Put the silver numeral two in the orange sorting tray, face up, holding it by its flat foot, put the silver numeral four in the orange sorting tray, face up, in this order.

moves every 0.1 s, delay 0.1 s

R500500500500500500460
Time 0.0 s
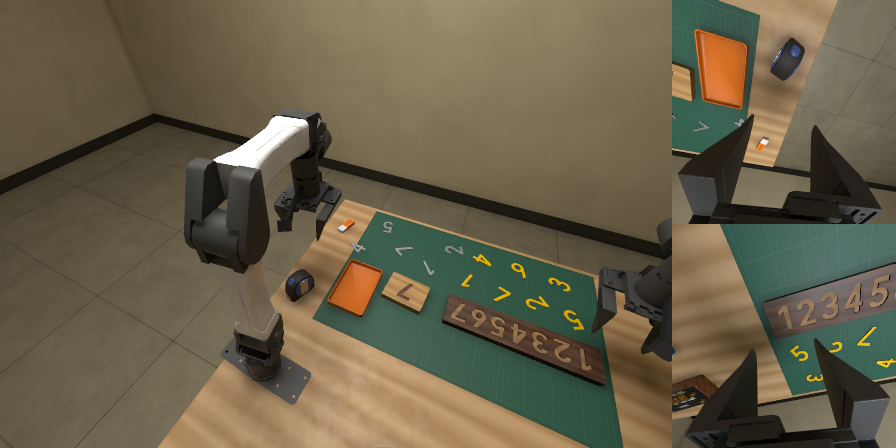C543 R632637316498600499413499549075 L481626374501600498412502548075

R498502509502499499460
R494505523505498498460
R488507540509496497500
R480509559514494495500
R473511573517493494460
R471513580519493493475
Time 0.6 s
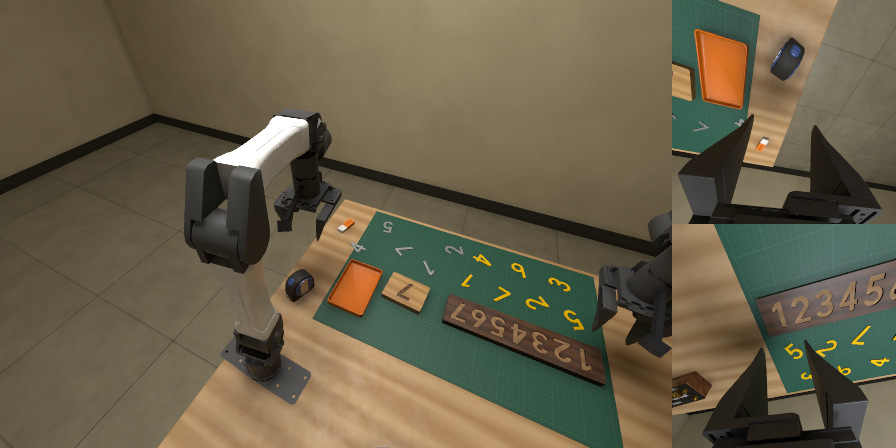C543 R630638321499600503411498546041 L481626374501600498412502548075

R470513582521494493500
R470514582521494493500
R470514582522494493500
R470513583522494493500
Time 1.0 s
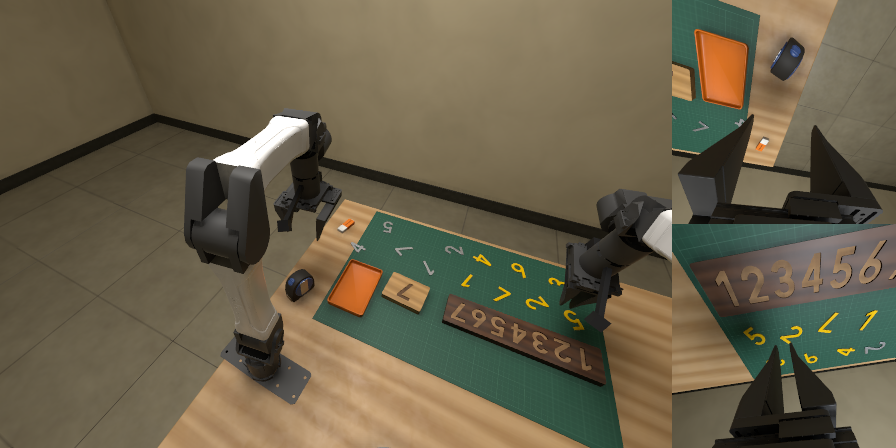C543 R620641339503598518407497537016 L481626374501600498412502548075

R470513585522494493500
R470511585522494493500
R470510585522493493500
R469509584522492492500
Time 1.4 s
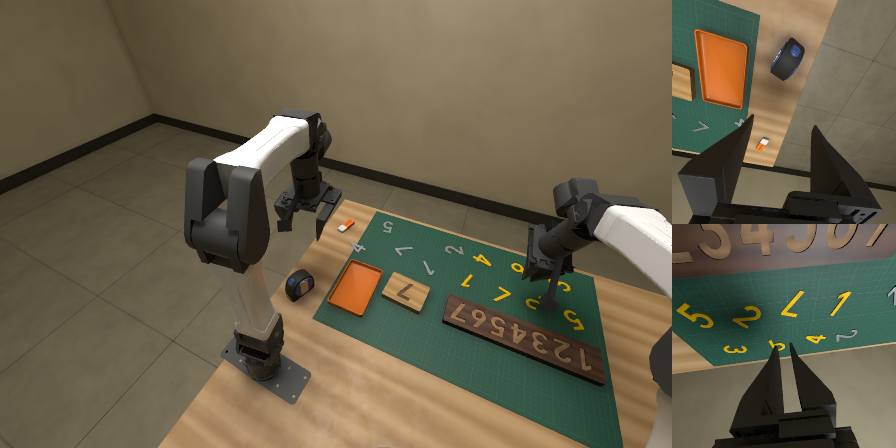C543 R611644358506594534404495528016 L481626374501600498412502548075

R469509582522491492500
R469509580522492492500
R470510577522491492500
R472512574522491492500
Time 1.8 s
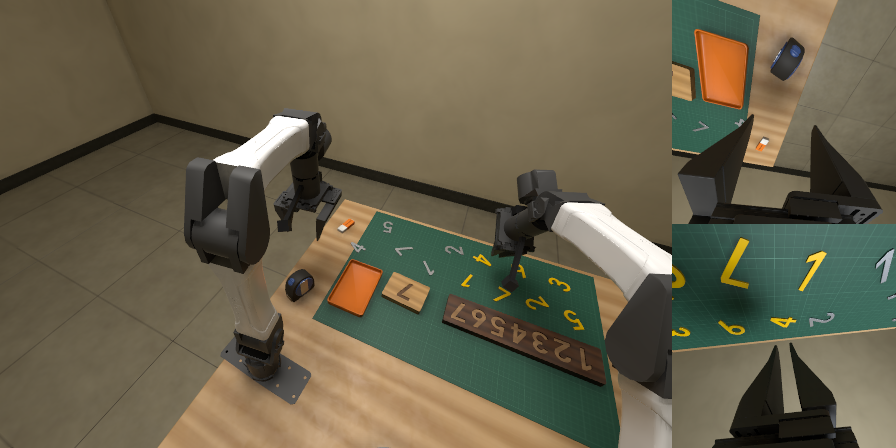C543 R601647379506586551402496519016 L481626374501600498412502548075

R476517562518492492500
R483525546510494493500
R490526530503496495500
R496523519500498496500
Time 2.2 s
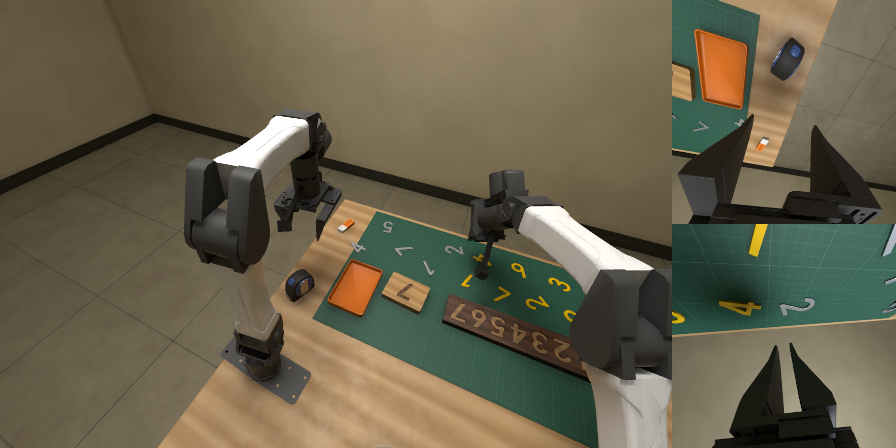C543 R593651395506577563401498511016 L481626374501600498412502548075

R499515511
R500511504
R499516499
hold
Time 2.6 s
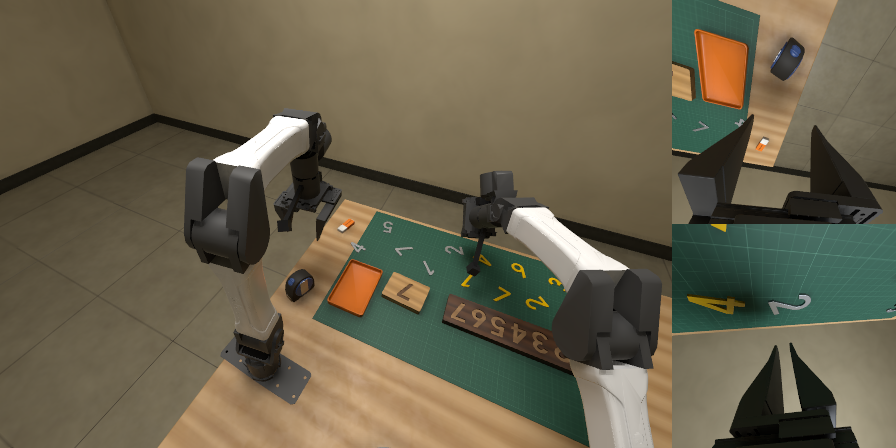C543 R592653400506575566401499510016 L481626374501600498412502548075

hold
R499520498496499498500
hold
hold
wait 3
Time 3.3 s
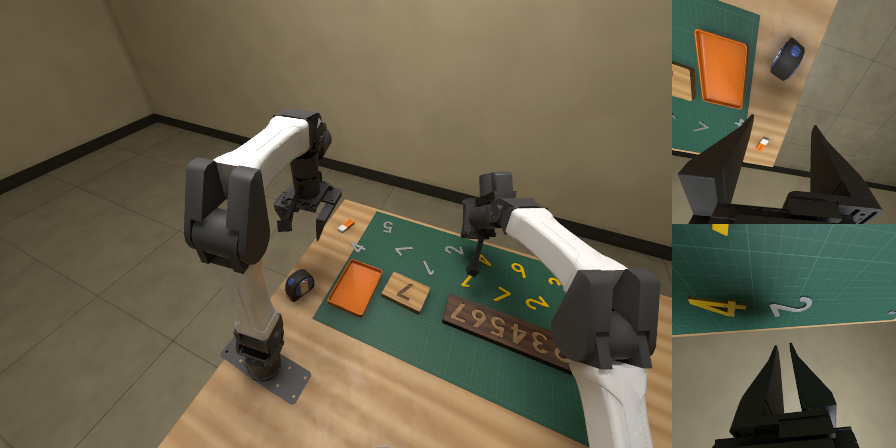C543 R592654400506576565401500510016 L481626374501600498412502548075

R503517498496499499500
R506520498496499500500
R508527498495499500500
R507533497494498500500
R506537497493498500500
R506537497
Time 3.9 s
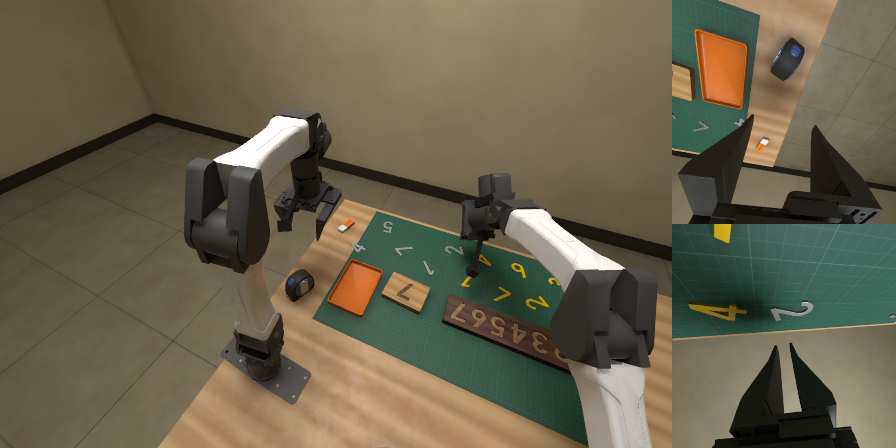C543 R593655400507576564401500510016 L481626374501600498412502548075

R505533497494498500500
R504527497
R504521498496499500500
R503520498
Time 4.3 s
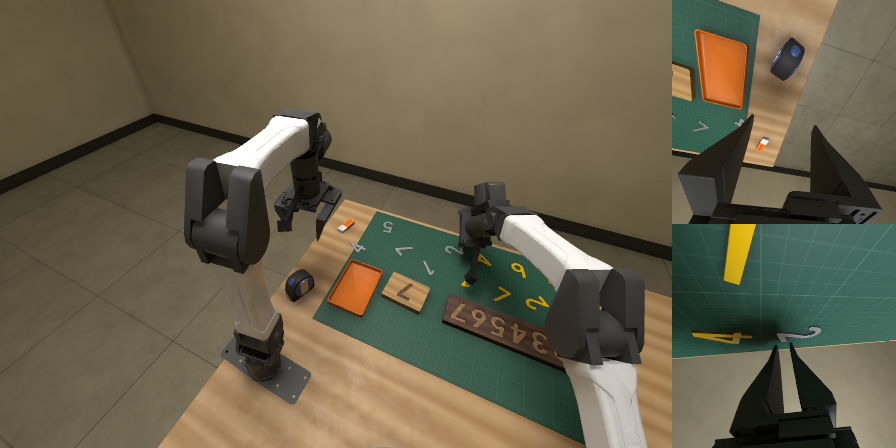C543 R593663399506579561400500510016 L481626374501600498412502548075

R503520499497499501500
R503522498496499501500
R503520499
hold
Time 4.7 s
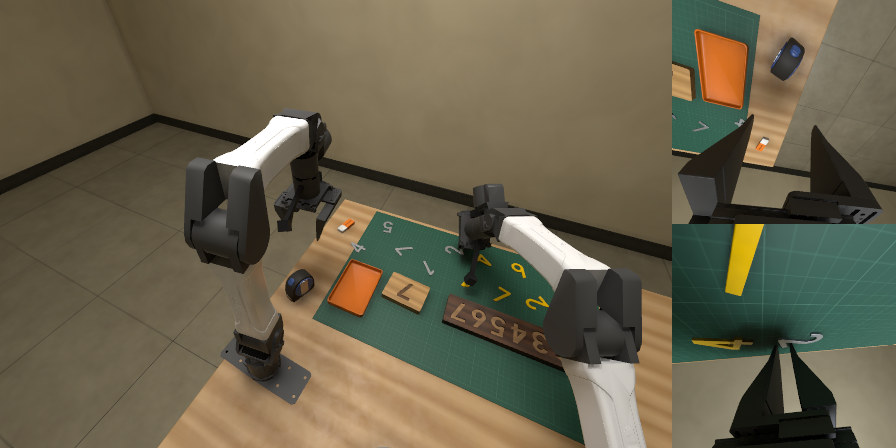C543 R593664399506580560400500510016 L481626374501600498412502548075

hold
hold
hold
R503519498497499500484
hold
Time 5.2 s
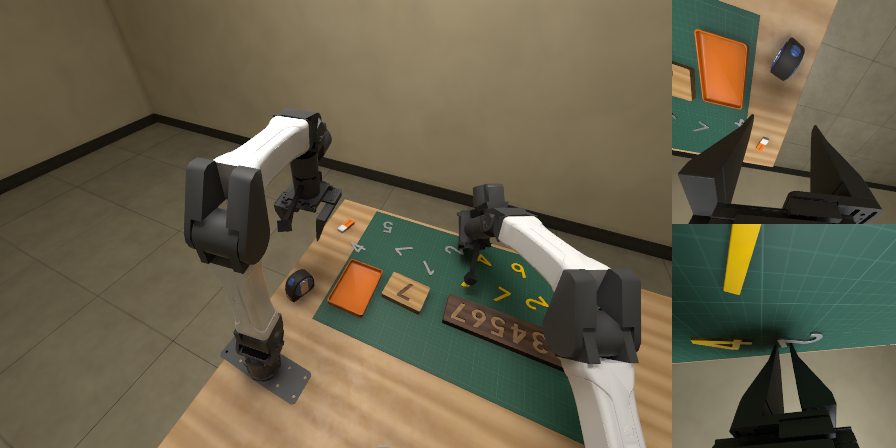C543 R593664399506580560400500510013 L481626374501600498412502548075

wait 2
R502506500499499501500
R502483504504500502500
R495462505508500501500
R483444504511500501500
R465438500512500500500
R447441493
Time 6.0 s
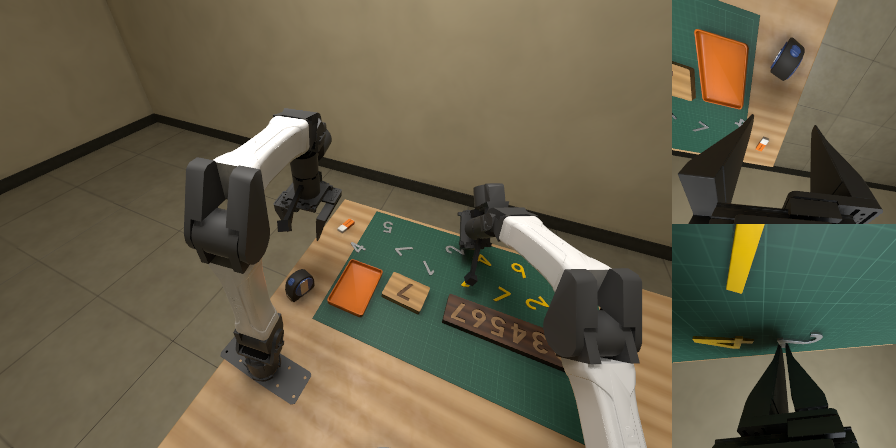C543 R592659399506578562400500510006 L481626374501600498412502548075

R429451488510501501500
R418466484
R419482478503502502500
R428491472500503501500
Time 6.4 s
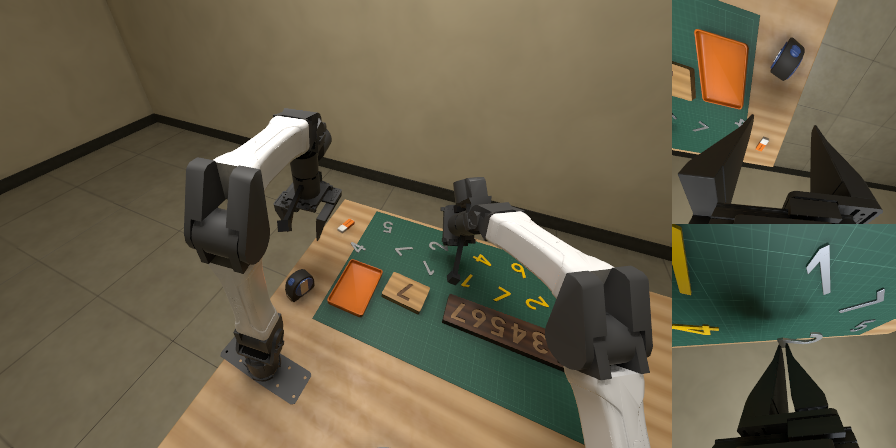C543 R574650395504574567400499506006 L481626374501600498412502548075

R435494473500505501500
R438497474500506500500
R436498475500506500500
R432494475
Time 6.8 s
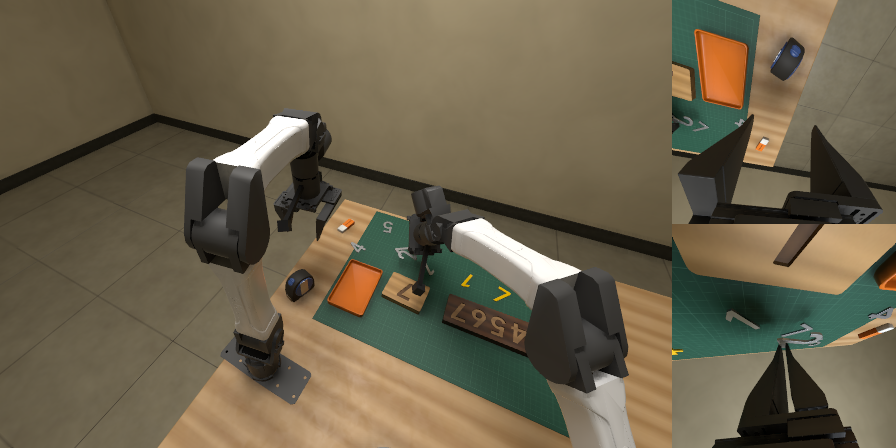C543 R553653388503576565400499506006 L481626374501600498412502548075

R431492475
R432493477
R442507477500505500500
R459525478495505497500
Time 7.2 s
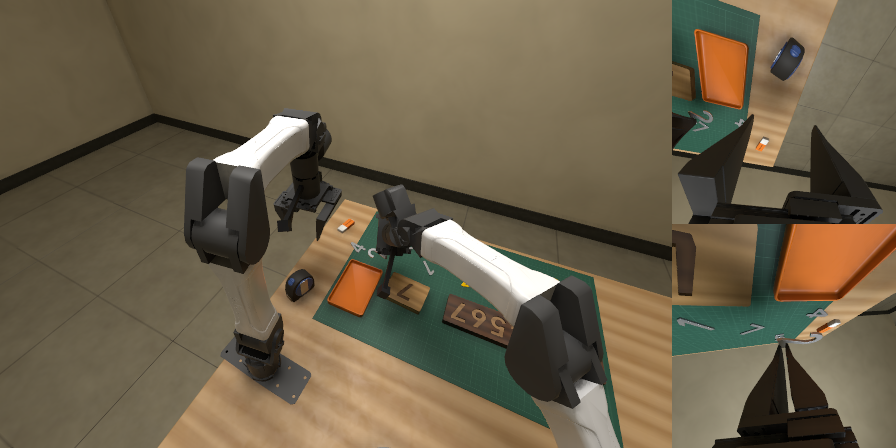C543 R532647381501573568400496505006 L481626374501600498412502548075

R477539480492505495500
R493542486491505494500
R502534490
hold
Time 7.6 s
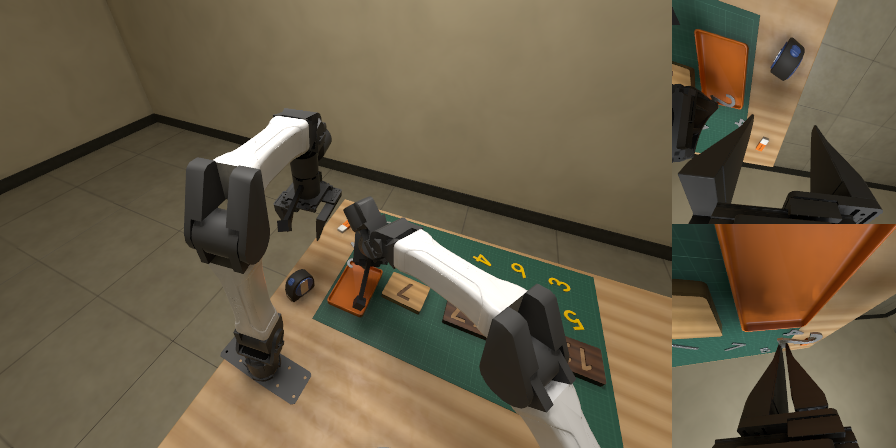C543 R522654376503576565400498506006 L481626374501600498412502548075

R504510499498504497500
R503505501
hold
R508515497497503497500
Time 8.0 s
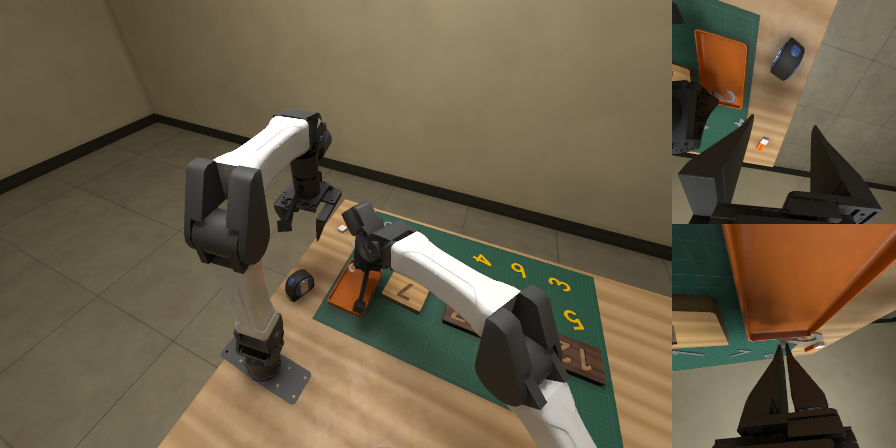C543 R522655376505577564400500508006 L481626374501600498412502548075

R516530491493503495500
R519539488490503493500
R518543487489503493500
R517542488
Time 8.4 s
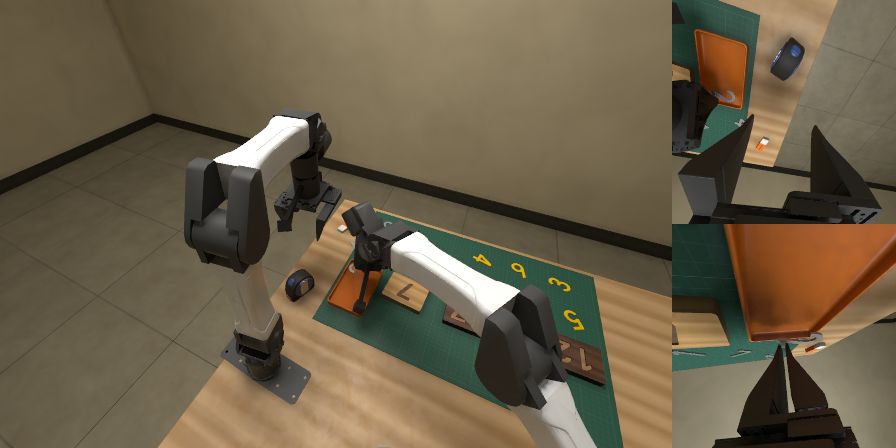C543 R524658375507578562400502508006 L481626374501600498412502548075

R515538490491503494500
R514533492
hold
hold
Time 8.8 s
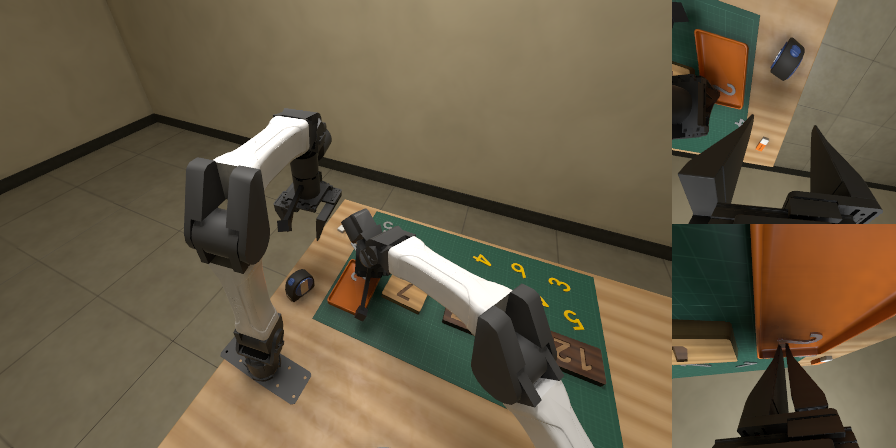C543 R525662374509580559400504509006 L481626374501600498412502548075

R512526494
R512528493494503496500
R512529493
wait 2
R512529493494503496510 L500500500500500500460
L500500500500500500460
L500500500500500500460
L500500500500500500473
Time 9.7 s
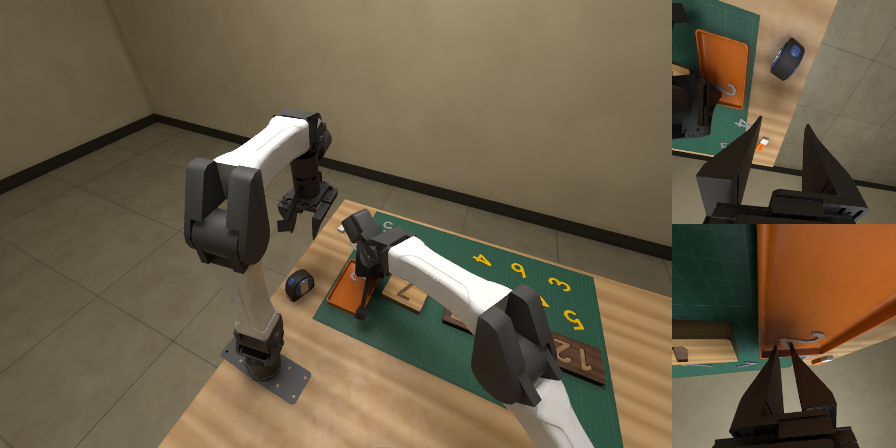C543 R525662374509580559401504509016 L481626374501600498412502548035

hold
hold
R510516495497502498500
R508494501501502501500
R505469503506502504500
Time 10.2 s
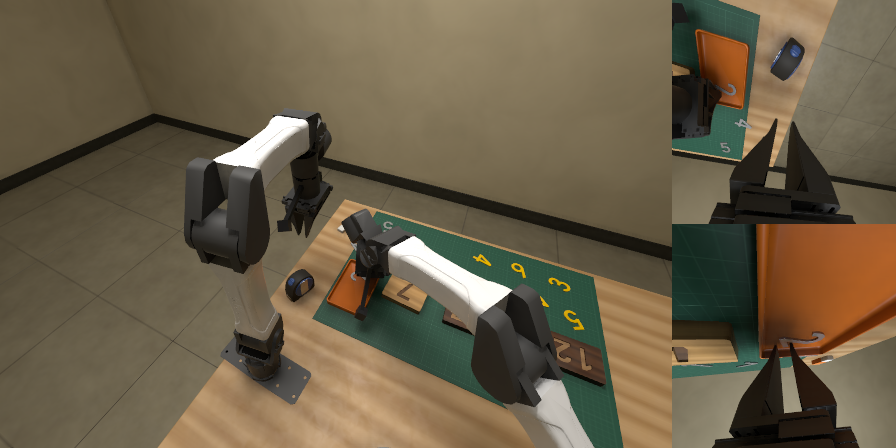C543 R525662374509580559401504509016 L481626374501600498412502548018

R501443503510501507500
R505424493510501509500 L504503503501496500500
R512410480507500510500 L512509509502490501500
R523412465502500510500 L520515514503483501500
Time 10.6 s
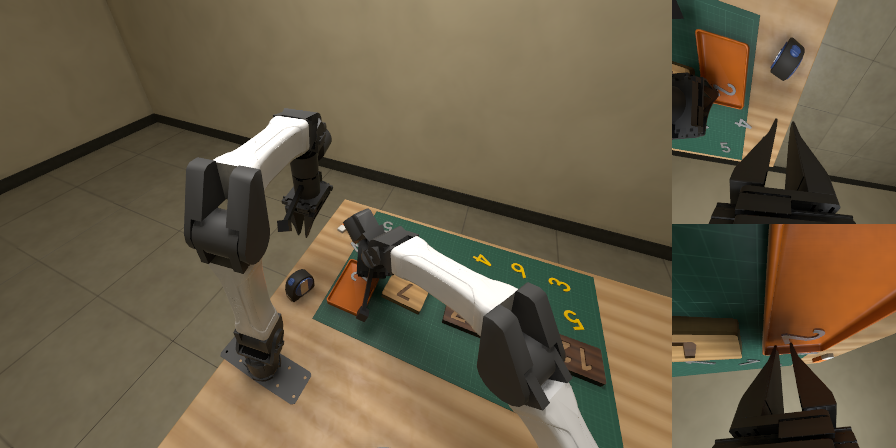C543 R526659372508580560400503509016 L481626374501600498412502548018

R535429449496501508500 L527520519505477501500
R546456437488500505500 L532524522505473501500
R552482428481500501500 L533524523506470501500
R552498425478499499500 L534523524507468500500
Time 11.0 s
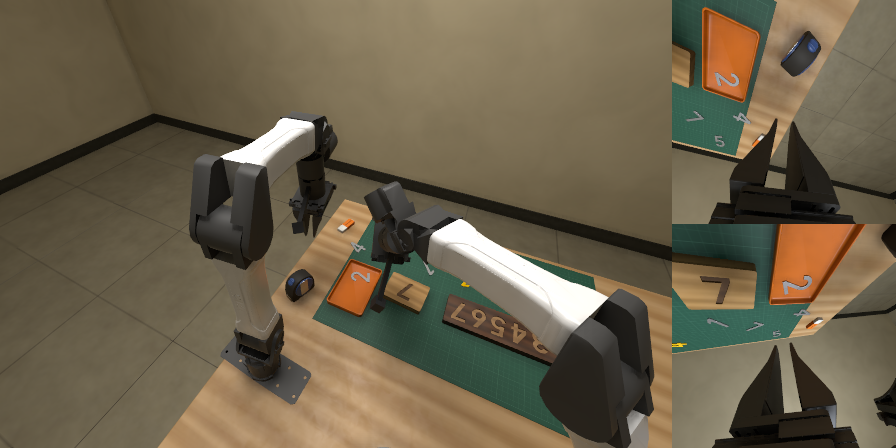C543 R532635364501577564401494508016 L486629377500600500404500529018

R549502423477498499500 L535522525508467500500
R547499422478498499500 L536522525509467499500
R546493422480498501500 L537523524509467499500
R546489424481498501500 L537524523508467499500
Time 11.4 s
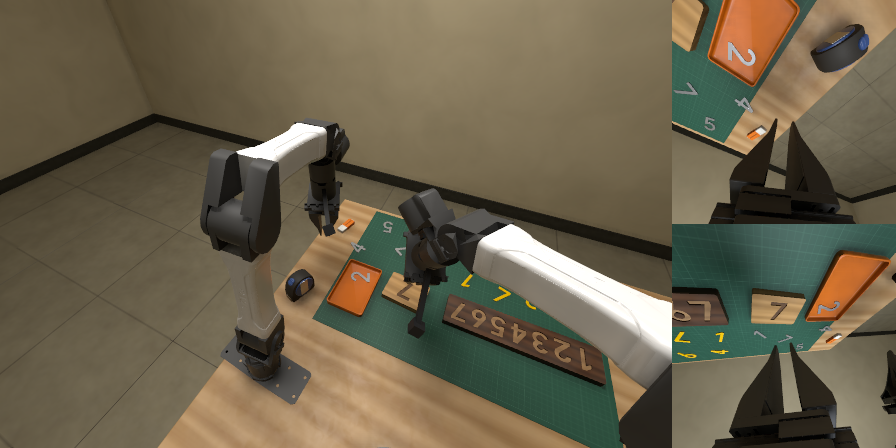C543 R546636345503587549401498510016 L494633382500600505401500512018

R545488426482498501500 L536525522507467500500
R541490432483497501500 L535526521506466500500
R534493441484497501500 L533527521506466500500
R526495453487497501500 L532525522507466500500
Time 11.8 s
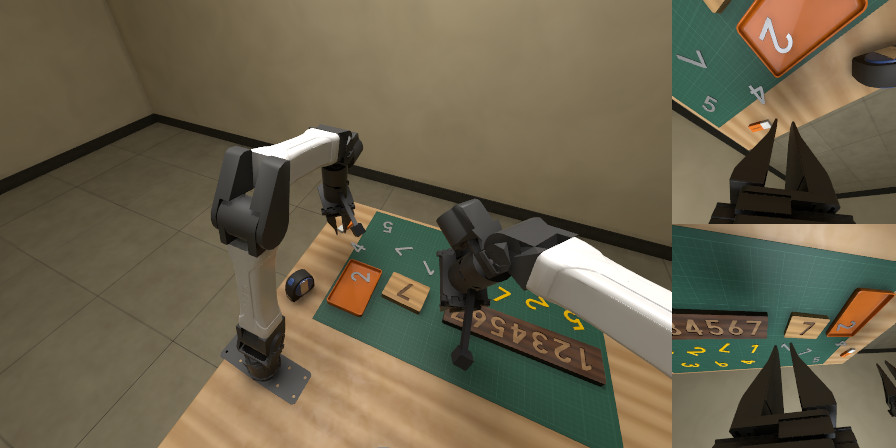C543 R559633327502593536401499510016 L503638387500599511401501486018

R516497467 L532524523507466500500
L532524523507466500500
L531524523507466500500
L530522523508467499500
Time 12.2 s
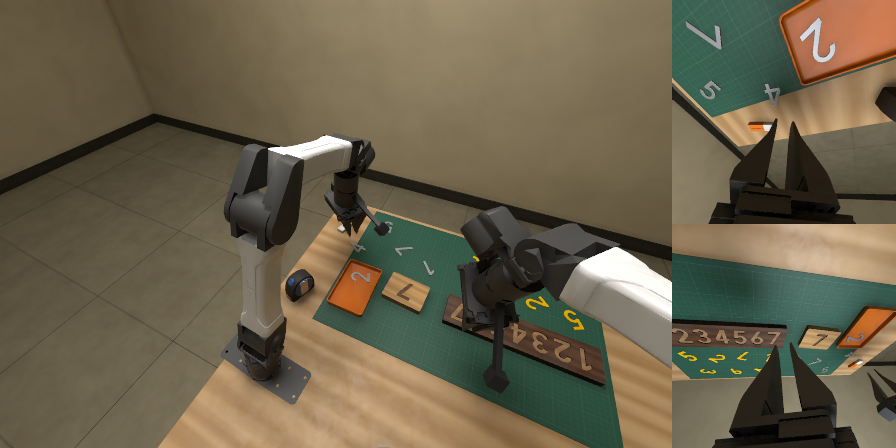C543 R564632318502596528400499509016 L511644391496599514409502460018

L528519523508468499500
R504499492 L524518520507472500500
L519522514502479503500
L513525509499486504500
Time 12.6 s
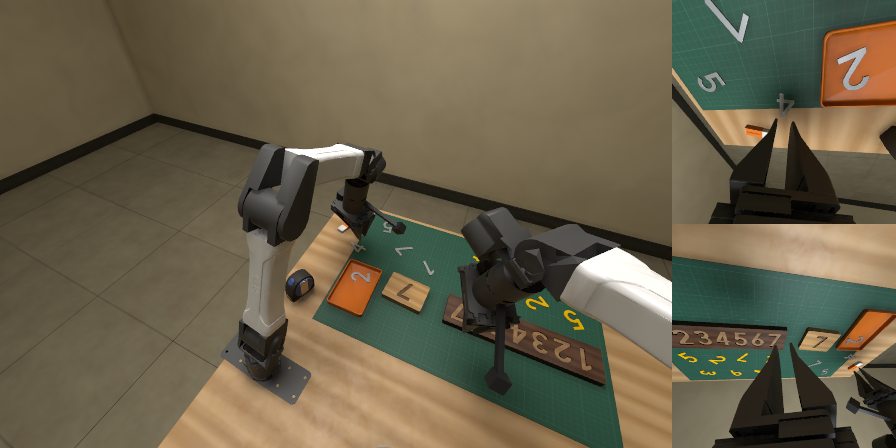C543 R564632318501596527400499509016 L518650394491598515424503436018

R504499492498499500500 L509524505497492505500
L504520502
L503513501
L503507502500498502500
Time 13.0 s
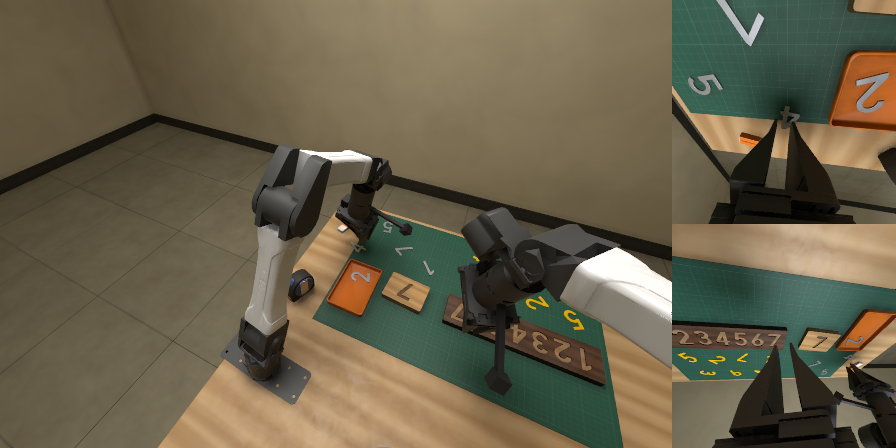C543 R564632317501596527400499509016 L520656395487598511429499430018

L503505502500499502500
hold
hold
hold
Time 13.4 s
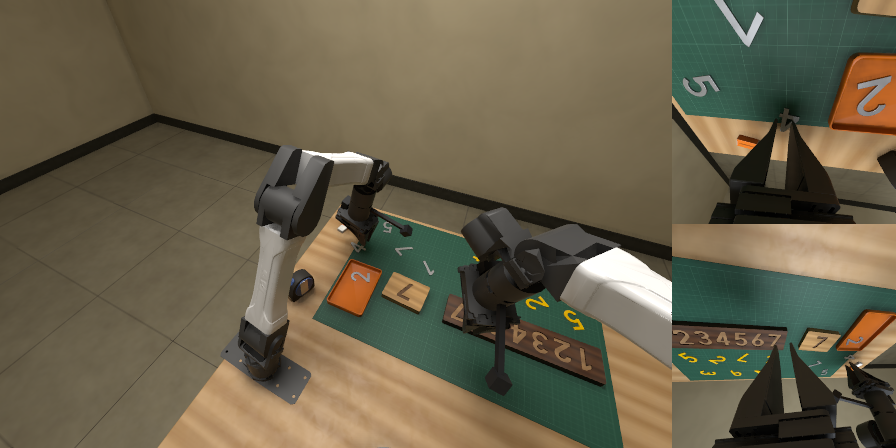C543 R564632317501596527400499509016 L520657395486598511430498429018

hold
hold
L501510502498497504500
L499516502496495506500
L498521502495495507500
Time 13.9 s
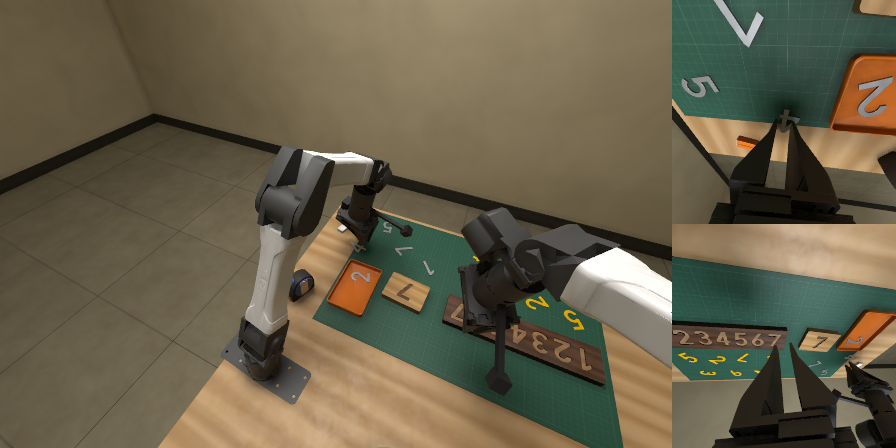C543 R564632317501596527400499509016 L520657395486598510430497428018

L497522499495496507500
L496519498495497506500
L497514498496498505500
L499512500497499504500
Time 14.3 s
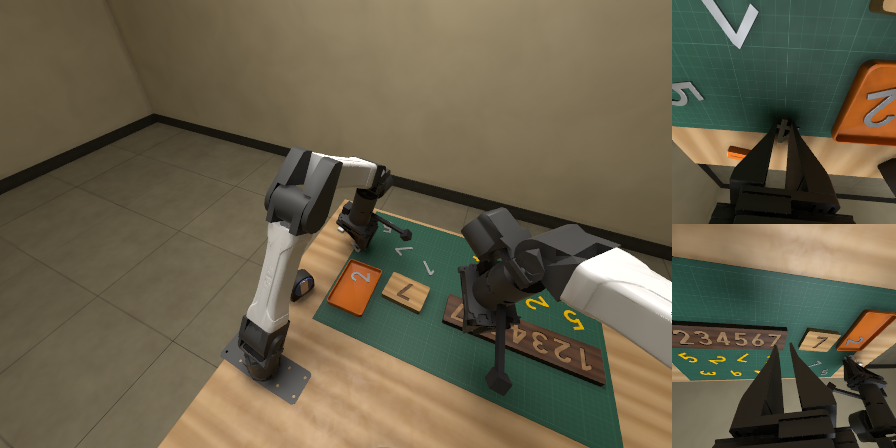C543 R564632317501596527400499509016 L520663395481598505433491427018

L500511500498499504500
hold
hold
hold
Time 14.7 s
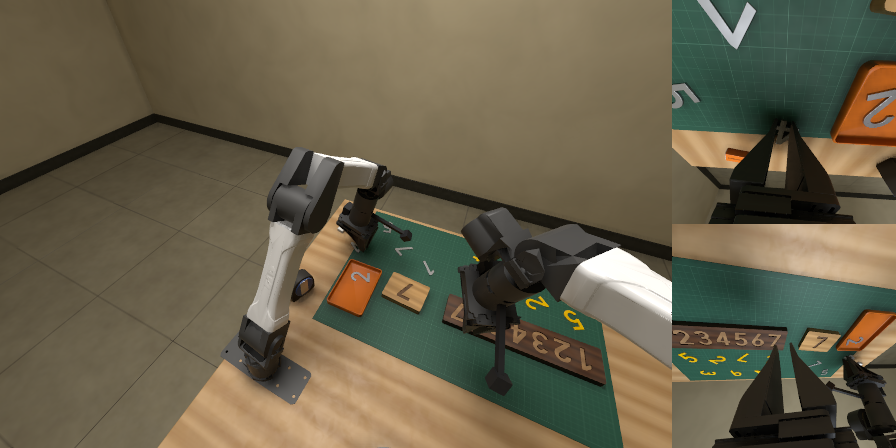C543 R564632317501596527400499509016 L520663395480598504433489426018

hold
hold
L500511500499500503482
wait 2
L498512499
L498500499500500502500
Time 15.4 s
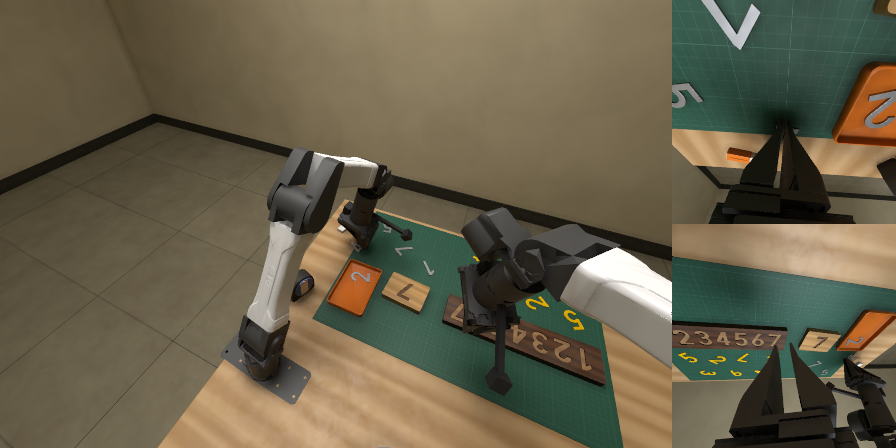C543 R564632317501596527400499509016 L520663395480598504433490426006

L498478500502500501500
L496460493503500500500
L493447479
L492443465505500498500
L493450451508500495500
L491467436508499495500
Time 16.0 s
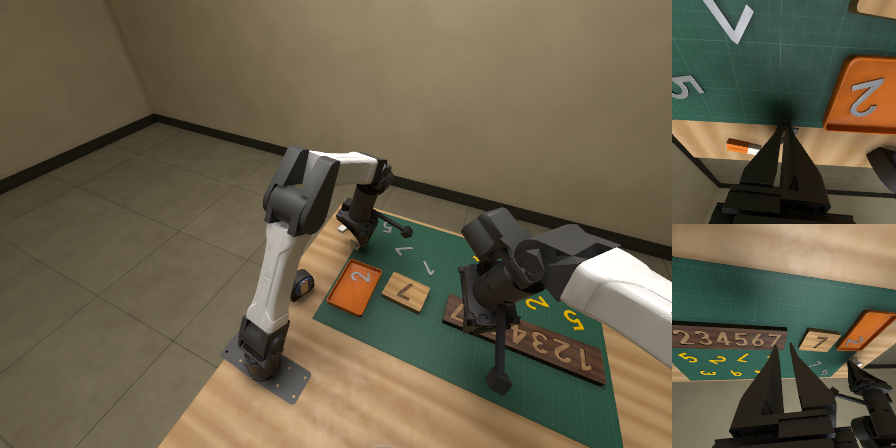C543 R564632317501596527400499509016 L519656393481598505433490426006

L488487425506499496500
L489499426506498495500
L492503431508497494500
L493509442507496495500
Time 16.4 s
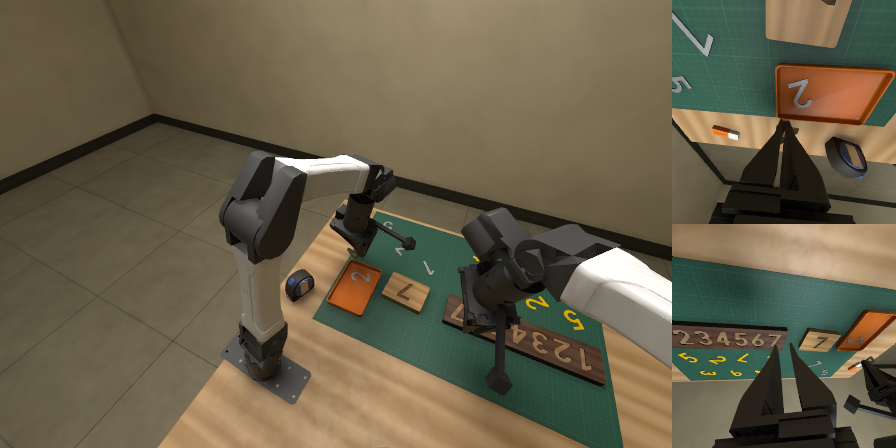C543 R564632317501596527400499509016 L515648372484598510431496428006

L495519456504496498500
L496527473501495502500
L498529488
L501523498501496502500
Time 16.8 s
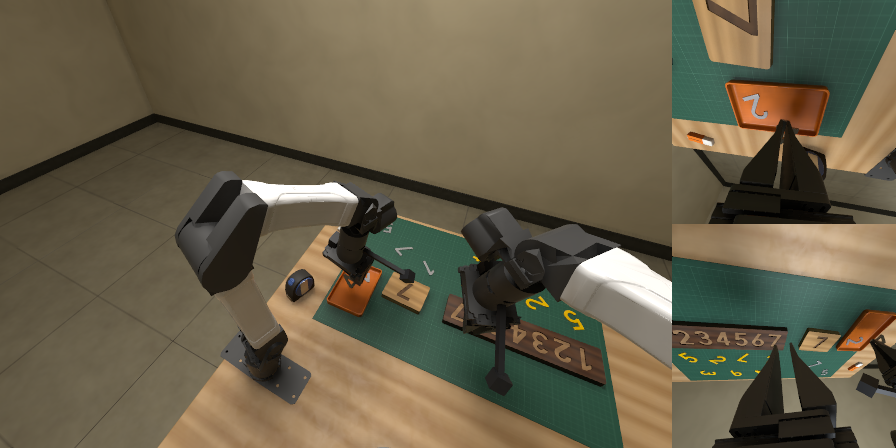C543 R564632317501596527400499509016 L512652355486598512431499428006

hold
hold
L502507503
hold
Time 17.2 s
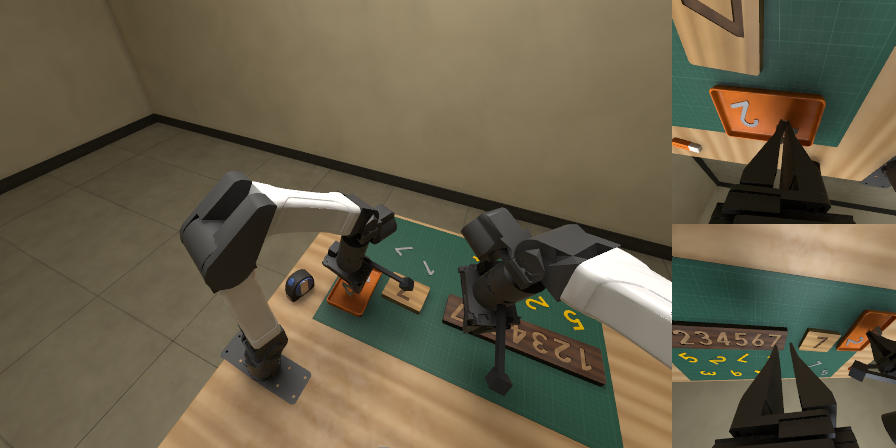C543 R564632317501596527400499509016 L512656354485598511433498426006

L501509502500499502500
L504515504499499503500
L505520505498498504500
L505523505498498505500
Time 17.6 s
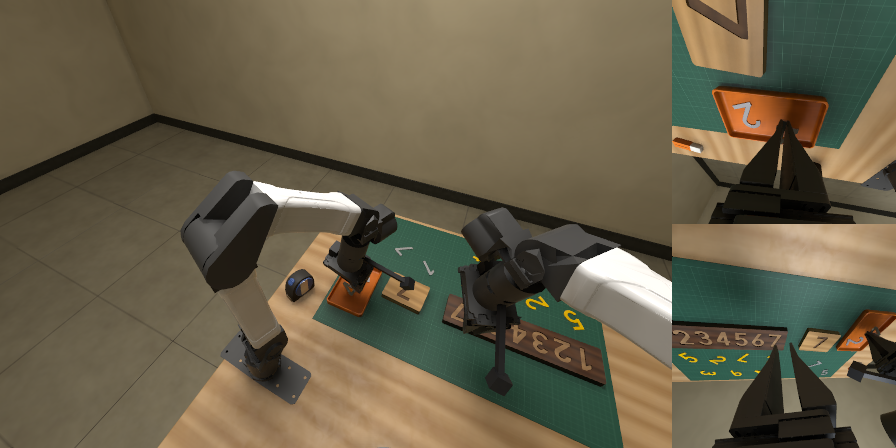C543 R564632317501596527400499509016 L512657354484598511433498426006

L504521504498498504500
L503517504499499503500
L503513503500499502500
L502511503500499502500
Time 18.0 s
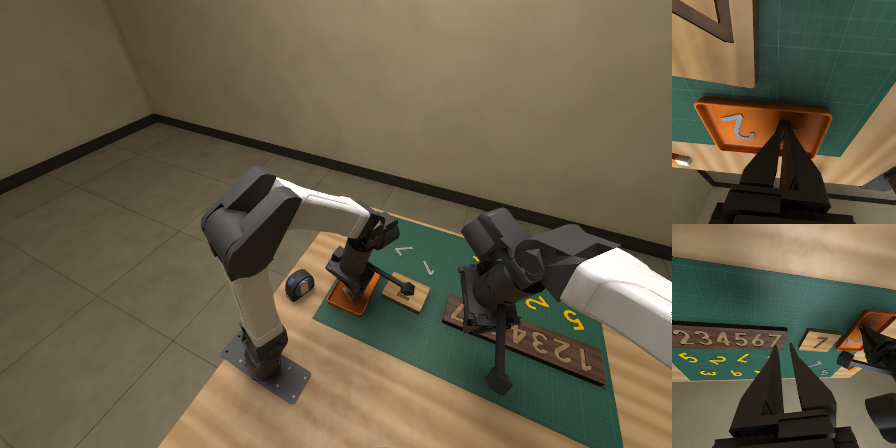C543 R564632317501596527400499509016 L512662354479598507434491425006

hold
hold
L502511503500499501512
hold
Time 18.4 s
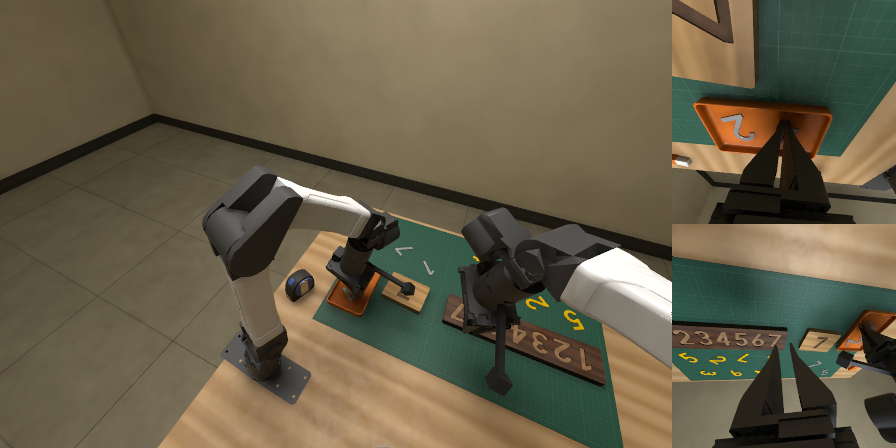C543 R564632317501596527400499509016 L512662354479598506434491425006

hold
hold
L498498500500500501500
L496476501501500499500
L494455500502500497500
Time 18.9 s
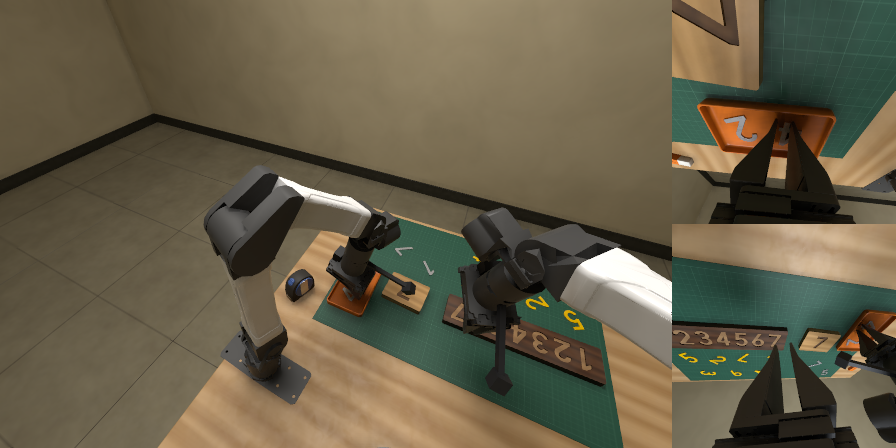C543 R564632317502596527400499509016 L513662355479598507434492425018

L493435496501500495500
L493422493502500491500
L487421487501500490500
L481433481498501492500
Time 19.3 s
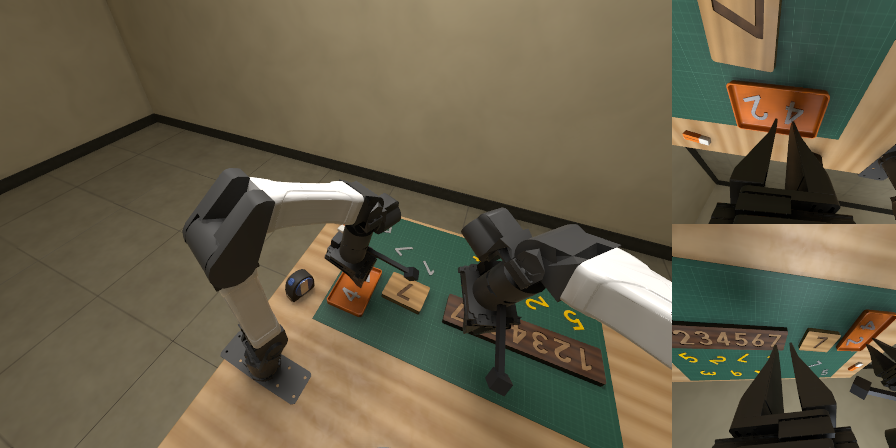C543 R564632317502596527400499509016 L513645356488599512435501424018

L478448479496501494500
L481463481496501496500
L486477486
hold
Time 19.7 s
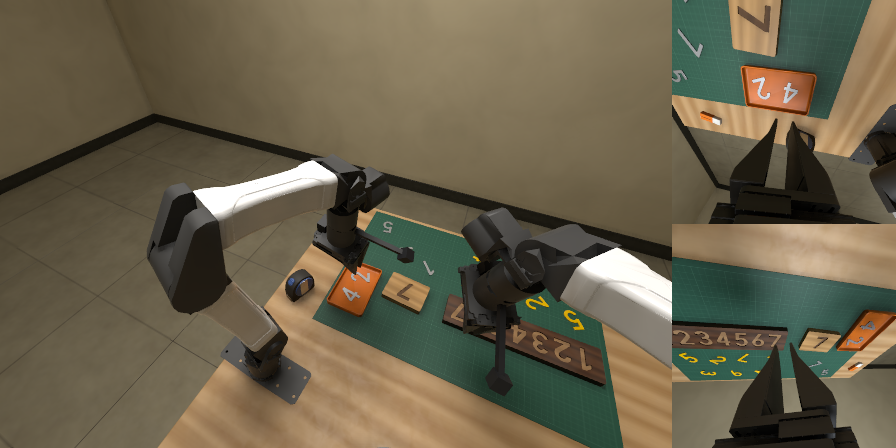C543 R564632317502596527400499509016 L509633352493599512435505424018

hold
hold
hold
hold
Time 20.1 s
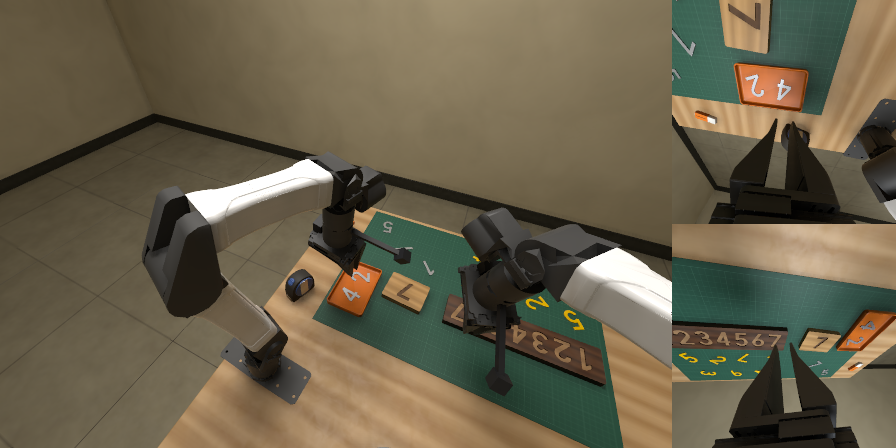C543 R564632317502596527400499509016 L507632350492599509434502425018

hold
hold
hold
hold
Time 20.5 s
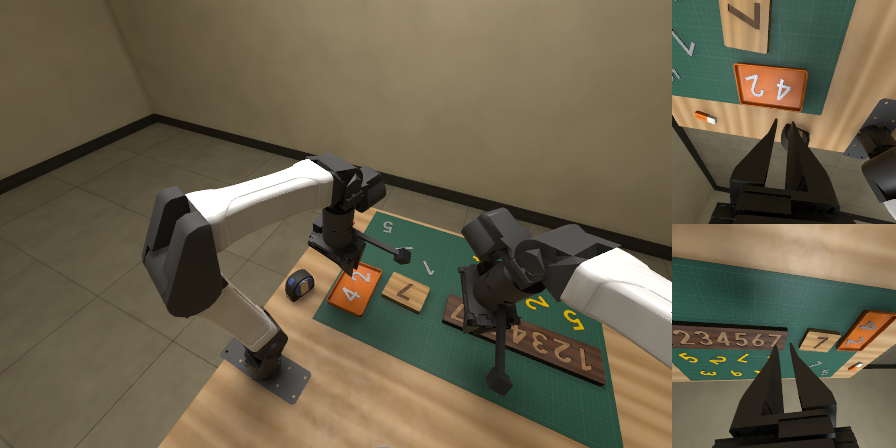C543 R564632317502596527400499509016 L507632350492599509434502425018

hold
hold
hold
hold
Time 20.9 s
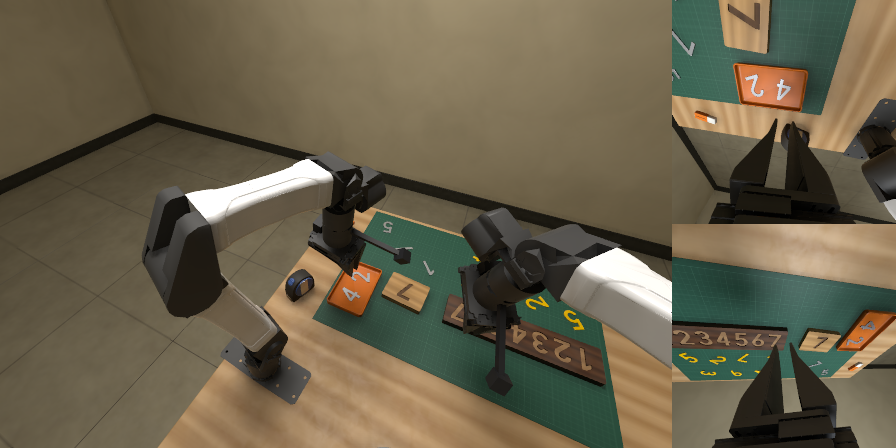C543 R565632317502596527400499509016 L507632350492599509434502425018

done
